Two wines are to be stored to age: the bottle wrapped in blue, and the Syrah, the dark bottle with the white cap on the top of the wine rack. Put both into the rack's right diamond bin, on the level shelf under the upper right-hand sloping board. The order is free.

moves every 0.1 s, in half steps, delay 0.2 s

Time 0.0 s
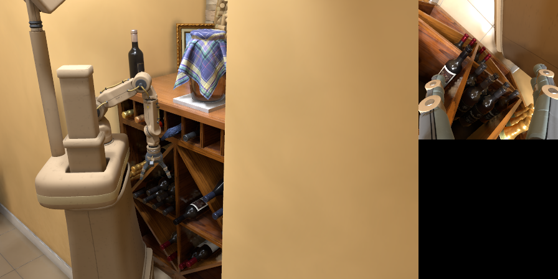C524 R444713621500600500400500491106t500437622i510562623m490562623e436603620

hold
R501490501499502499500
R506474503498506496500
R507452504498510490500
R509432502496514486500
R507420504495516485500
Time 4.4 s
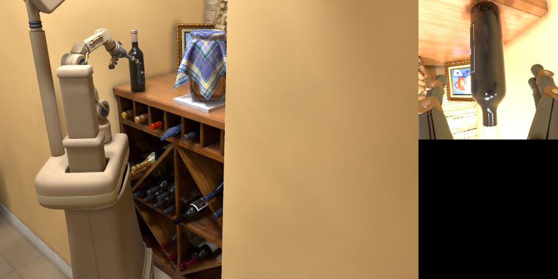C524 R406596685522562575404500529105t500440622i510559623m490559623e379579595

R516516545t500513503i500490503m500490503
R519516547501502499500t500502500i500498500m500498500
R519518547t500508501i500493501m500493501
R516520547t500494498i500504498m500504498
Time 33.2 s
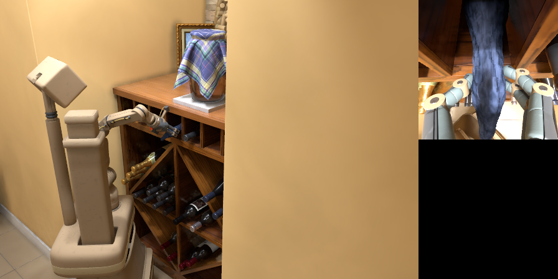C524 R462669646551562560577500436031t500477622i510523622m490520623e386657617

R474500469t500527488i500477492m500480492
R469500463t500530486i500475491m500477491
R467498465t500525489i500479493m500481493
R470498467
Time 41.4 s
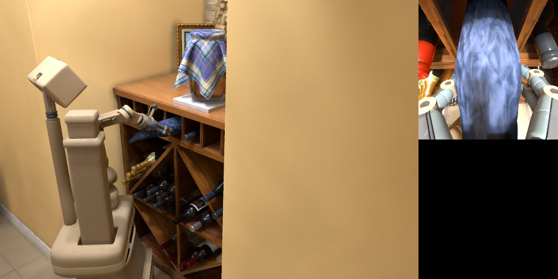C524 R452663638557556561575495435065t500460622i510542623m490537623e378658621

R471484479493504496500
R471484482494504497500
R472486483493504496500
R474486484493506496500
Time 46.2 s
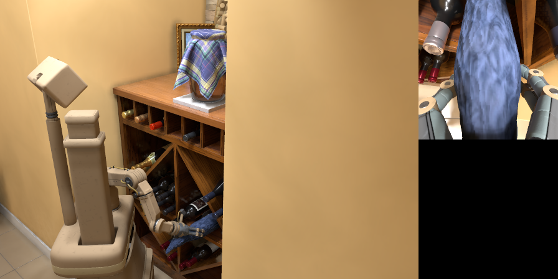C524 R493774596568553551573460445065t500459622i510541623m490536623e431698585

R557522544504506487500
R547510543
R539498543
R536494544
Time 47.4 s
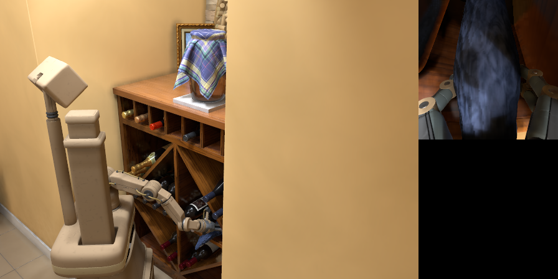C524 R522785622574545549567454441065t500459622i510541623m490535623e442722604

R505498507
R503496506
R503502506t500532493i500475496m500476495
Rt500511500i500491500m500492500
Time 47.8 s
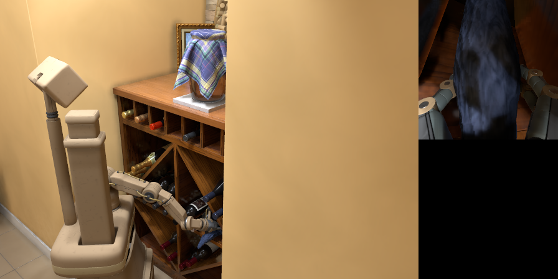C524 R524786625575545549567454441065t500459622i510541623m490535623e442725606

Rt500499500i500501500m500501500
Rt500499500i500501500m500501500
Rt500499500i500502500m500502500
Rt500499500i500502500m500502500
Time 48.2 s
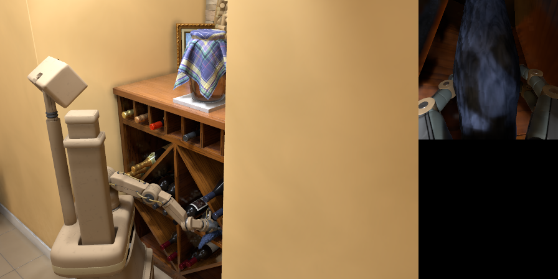C524 R525786626575544549566454441068t500457622i510541623m490536623e441727606

Rt500496500i500506500m500507500
Rt500492500i500508500m500514500
Rt500495501m500511500
Ri500502500m500505500
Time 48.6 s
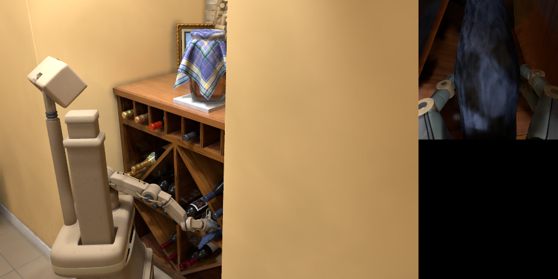C524 R525786626575543550566454440074t500454622i510545623m490540623e441728606

hold
Rt500501500
hold
hold
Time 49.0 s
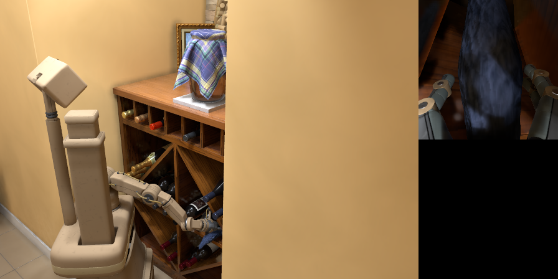C524 R525786626575543550566454440086t500449623i510550623m490550623e441728606

hold
hold
hold
R497498500
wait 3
R496498496
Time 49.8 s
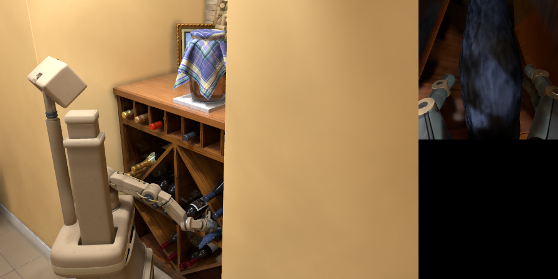C524 R524786625575543550566454440085t500450622i510550623m490550623e441727606

R490498493
R487496491
R487494488
R484494488499500501500
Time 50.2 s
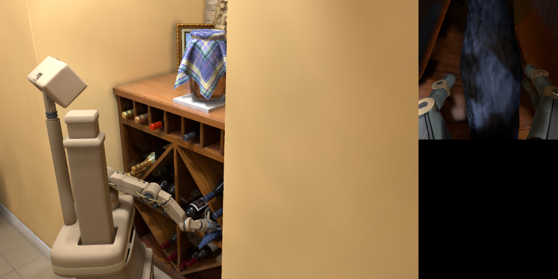C524 R523785624575543550566454440085t500450622i510550623m490550623e442726605

R481496488
R479494484
R476492481
R472490483499500501500
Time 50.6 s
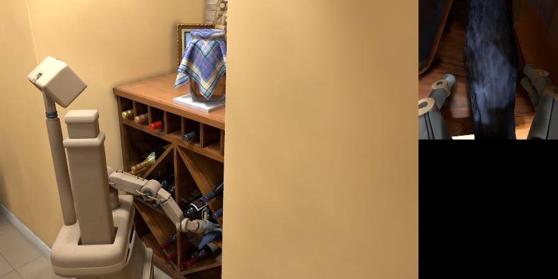C524 R519784621575544550566454440085t500450622i510550623m490550623e442721603

R468486482t500497500i500502500m500502500
R464484481
R459482476t500496500i500503500m500503500
R453474468t500492500i500508500m500508500
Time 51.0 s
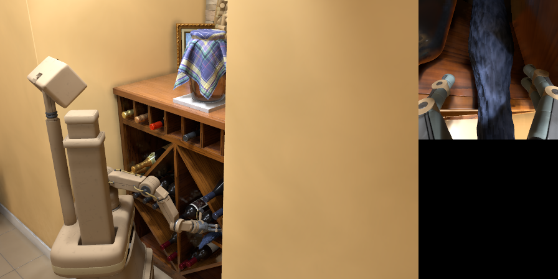C524 R514782617575545549566454441086t500449622i510550623m490550623e441714599

R448468459t500491500i500511499m500511499
R450466451t500492500i500509500
R452466448i500504500
R461470454t500498500m500502500
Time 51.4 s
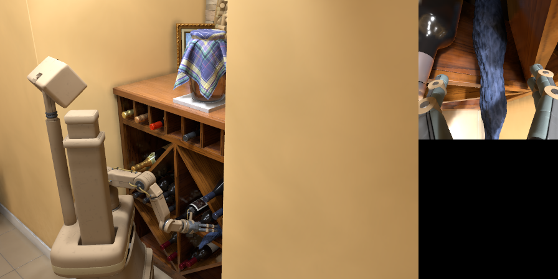C524 R502776608575545549566454440106t500440622i510560623m490560623e437704593

R468476463
R476482473
R485486481
R492494490
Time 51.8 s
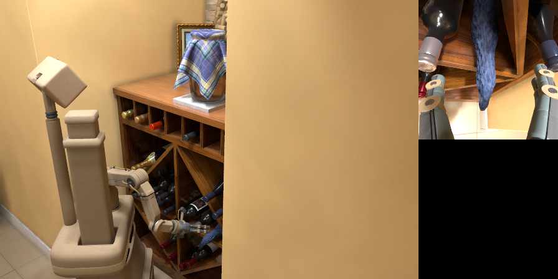C524 R493769599575544549566454441106t500436622i510563623m490563623e431697586

hold
hold
hold
hold
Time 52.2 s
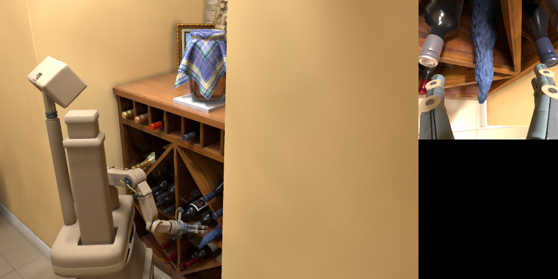C524 R492768597575545549566454441106t500436622i510563623m490563623e429696584

hold
hold
hold
hold
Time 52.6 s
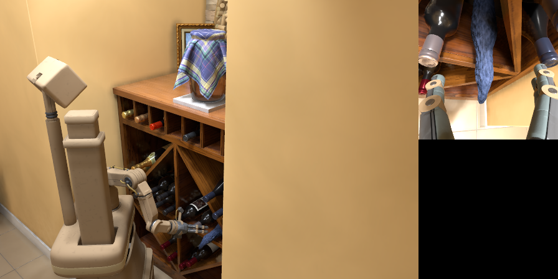C524 R492768597575545549566454441106t500436622i510563623m490563623e430696584

hold
hold
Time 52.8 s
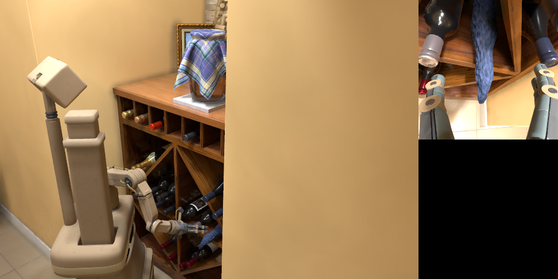C524 R492768597575545549566454441106t500436622i510563623m490563623e430696584

hold
hold
hold
hold
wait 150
done
